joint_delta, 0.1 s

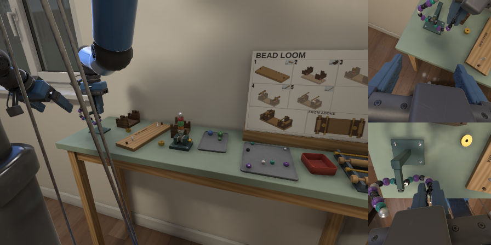R joints -30 26 68 0 -94 44, 522 37 942, 0 -1 -100, -24 -97 1, 12. L joints -21 -33 130 -7 -54 11, 372 127 1007, 67 -15 -73, -22 -98 0, 94. Torso joints 831. Base. Camera -312 -246 1197, 92 -10 -37, -11 -99 -2

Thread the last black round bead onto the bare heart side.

R500499486500516500488
